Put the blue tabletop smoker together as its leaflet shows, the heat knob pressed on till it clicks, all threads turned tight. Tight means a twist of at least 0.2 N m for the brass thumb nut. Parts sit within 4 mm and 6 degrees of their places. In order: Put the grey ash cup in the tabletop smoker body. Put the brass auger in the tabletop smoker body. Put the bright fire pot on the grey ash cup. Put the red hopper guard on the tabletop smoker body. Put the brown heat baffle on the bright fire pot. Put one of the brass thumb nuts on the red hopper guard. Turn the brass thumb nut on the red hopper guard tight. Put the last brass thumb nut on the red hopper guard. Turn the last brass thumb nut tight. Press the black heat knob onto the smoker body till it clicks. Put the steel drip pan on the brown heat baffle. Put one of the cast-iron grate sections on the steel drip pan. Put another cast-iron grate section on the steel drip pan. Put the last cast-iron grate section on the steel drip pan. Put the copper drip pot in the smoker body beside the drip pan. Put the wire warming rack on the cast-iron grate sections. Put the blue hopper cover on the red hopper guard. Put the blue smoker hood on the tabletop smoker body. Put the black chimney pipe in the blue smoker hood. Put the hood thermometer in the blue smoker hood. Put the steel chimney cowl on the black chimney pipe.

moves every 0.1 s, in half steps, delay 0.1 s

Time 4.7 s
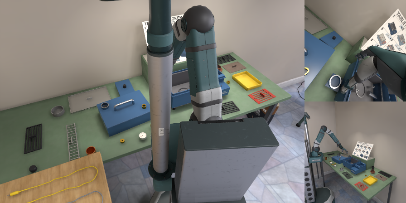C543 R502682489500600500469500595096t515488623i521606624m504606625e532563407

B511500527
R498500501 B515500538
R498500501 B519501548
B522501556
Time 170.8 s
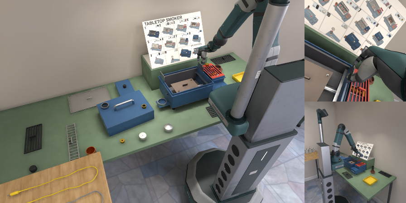C543 R568683535488599497473500596024t515519625i515574626m507544574e607558465

R413516421500468500500
R415516419499466498500
R415516419500466500500
R415518419500466500500
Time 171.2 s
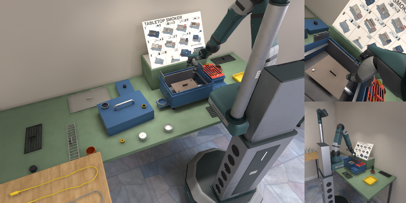C543 R552686519491599495451500587024t515519625i515574626m507544574e602559462

R415518419500466500500
R412516417500466500500
R414516417500466500500
R416516416502466499500
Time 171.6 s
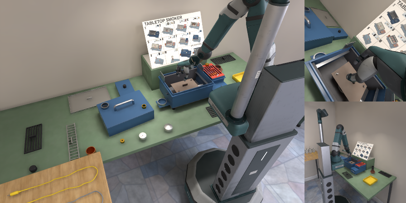C543 R535690502493600494431500572024t515519625i515574626m507544574e594560461

R416518416502468499500
R416520416500468500500
R416520416500470500500
R418520416500470500500
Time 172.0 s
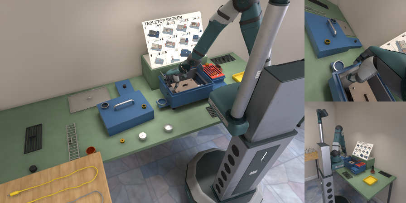C543 R518693486496600494415500553024t515519625i515574626m507544574e584564459

R420522415502472501500
R421524417502474501500
R419526418500474500500
R419526418502476499500
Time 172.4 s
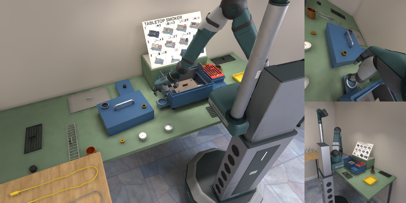C543 R502698469498600495406500534024t515519625i515574626m507544574e572569454

R421524417502476501500
R423524417502478501500
R423524417501478502500
R423526419502480499500
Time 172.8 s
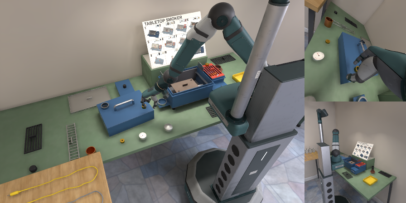C543 R485703453499600496401500517024t515519625i515574626m507544574e561576448

R422524421502480499500
R422524421502482501500
R424526421501482502500
R424528421501484502500
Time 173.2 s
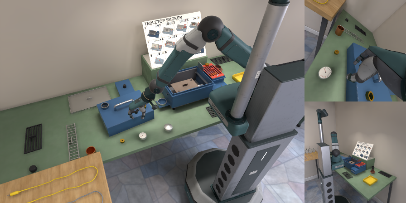C543 R467709434501600498400501500024t515519625i515574626m507544574e549589439

R427530424501484502500
R438540436501486502500
R452548449501490502500
R471550468501494502500
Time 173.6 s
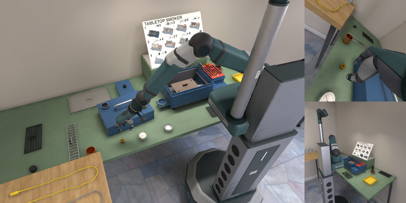C543 R454715421501600499400501491024t515519625i515574626m507544574e543599434

R485544483
R495528495
R499510498
hold
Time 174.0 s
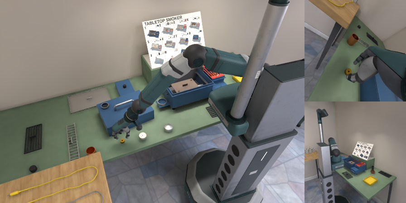C543 R450724416500600500401500488024t515519625i515574626m507544574e539609432

hold
R497512505
R494524510
R494534510
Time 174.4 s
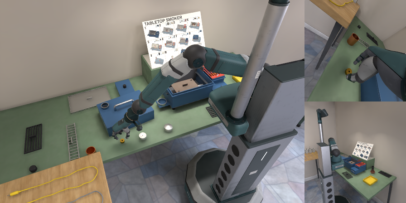C543 R449725417500600500401500488024t515519625i515574626m507544574e539610432

R497534505501500502500
R500528500
R502522499
hold
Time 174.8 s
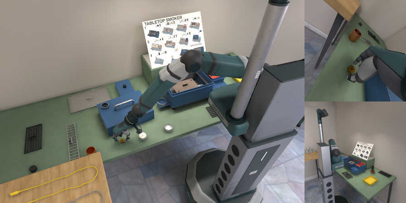C543 R449732418500600500401500488024t515519625i515574626m507544574e537615432

hold
R500500500
hold
Rt500506500i500494500
hold
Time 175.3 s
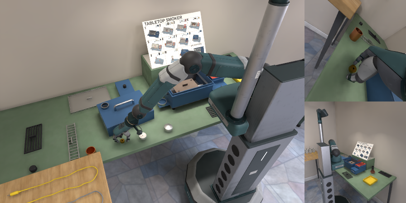C543 R449734418500600500401500488024t515519625i515574626m507544574e536616432

Rt500506500i500494500
Rt500505500i500493500
Rt500505500i501494500
Rt500505500i501493500
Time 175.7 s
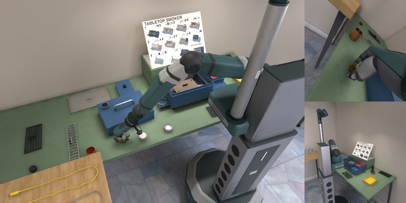C543 R449734418500600500401500488013t515527625i515566626m507544574e536616432

Rt500502500i500498500
Rt500505498i501493498
Rt501511497i502487496m500500497
Rt501516495i502483494
R501494502m500500497
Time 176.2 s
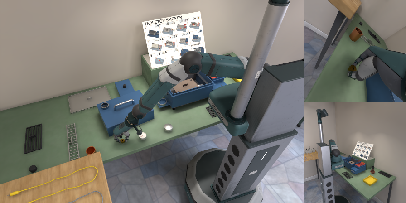C543 R449734418500600500401500488010t515528624i516563626m507544573e536616432

R505474505t501517495m500500497
R513450509500502500500i503484495m500500497
R529436525500504500500m500500497
R546436542500506500500
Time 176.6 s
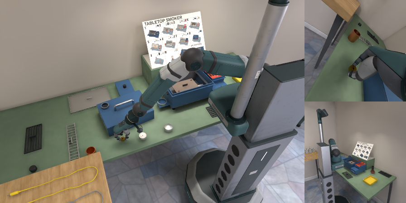C543 R450729419499600500401499489009t515529624i515562625m507544569e538611433

R562446554499510498500m500500497
R572456564499512498500
R576462569499512498500
R576464571501512498500m500500497
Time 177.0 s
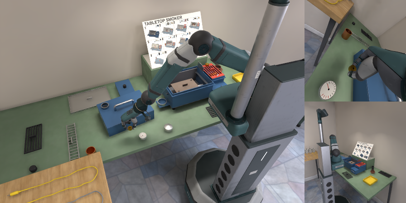C543 R462717430499600500400499495009t515529624i516562626m507544566e545595438

R578464571501512498500
R578464571500514500500
R578464571500516500500t502516495m500501499
R576466571499516498500
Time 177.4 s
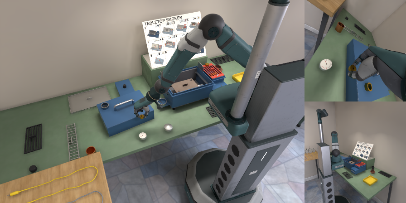C543 R479709444499600500400499505009t515529624i516562626m507544564e555582445

R577466573501516498500
R579464573501518498500
R579464573499520498500
R577466573499520498500
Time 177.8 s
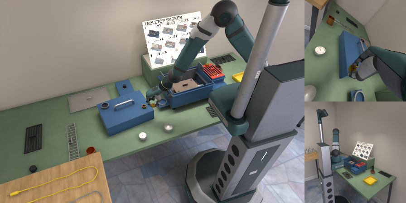C543 R495701459499600500402499517009t516529624i516563626m507545563e567572450

R574466572501520498500
R571468568501520498500
R563472558499518498500
R549478547500514500500
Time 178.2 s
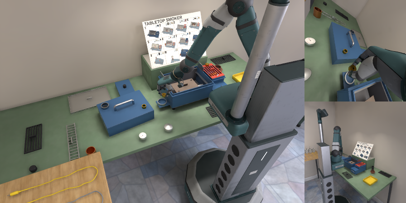C543 R511694473499600500405499532009t516529624i516563626m507545563e580564454

R528488530502508499500
hold
hold
R501500504
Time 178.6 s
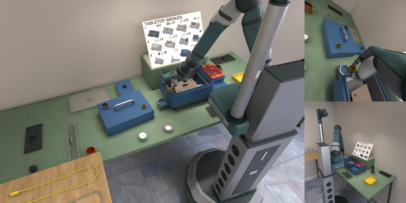C543 R517691479499600500408499538009t516529624i516563626m507545563e586562455

hold
hold
B498500503
B491500510
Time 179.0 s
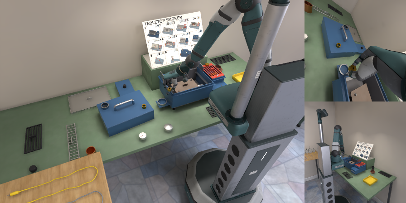C543 R517691479500600500408499538009t516529624i516563626m507545563e586562455

B482500521
B472499533
R501498496 B463499544
B456498553
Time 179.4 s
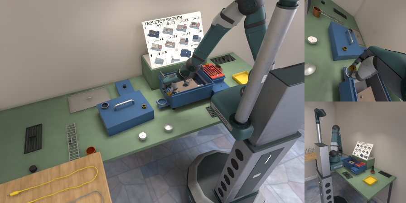C543 R516691467500600500405500533009t516529624i516563626m507545563e586562446

R501498498 B449497561
B443496567
B438496571
R502498499500500500500 B435495575
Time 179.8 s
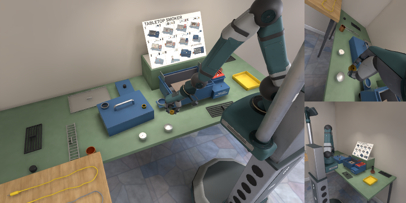C543 R519691427500600500401500515009t516529624i516563626m507545563e592562419

B433495578
B433495578
Rt503516496 B434495576
R502500499 B438495573
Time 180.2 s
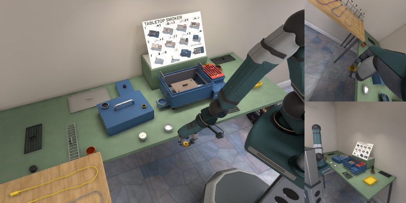C543 R534691376500600500400500492009t516529624i516563626m507545563e606562386

B441496568
B446497561
B453497554
B460498547
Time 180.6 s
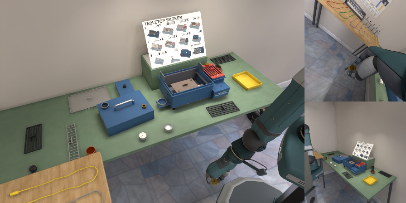C543 R557691335500600500404500471009t518529624i516563626m507545563e625562360

R499500502 B468498536
Rt500516495 B478499526
B487499515
R497500503 B497499507
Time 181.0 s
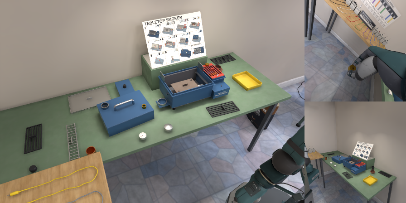C543 R574691315499600500408499460009t518529624i516563626m507545563e638562348

B509499511
B522500524
B533500541
R498502499 B543501553
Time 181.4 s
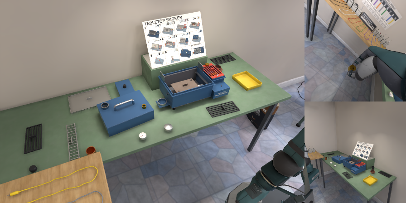C543 R572691314499600500410499457009t517529624i516563626m507545563e636562348

R499500498 B552503562
R499500498 B560504569
B564504571
B565505573
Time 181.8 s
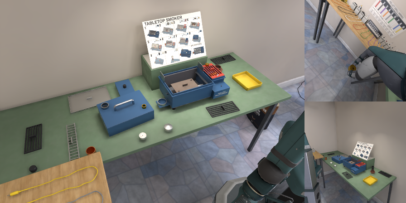C543 R560691303500600500418499443009t517529624i516563626m507545563e618562348

B565505574
B562505569
B557504562
B549503552
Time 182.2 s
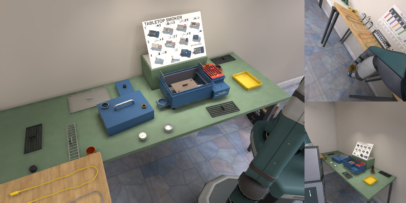C543 R548691288500600500432500427009t517529624i516563626m507545563e595562344

B540503542
Rt499515495i502483494 B529502531
R502498501 B517501516
R499498502 B507501502
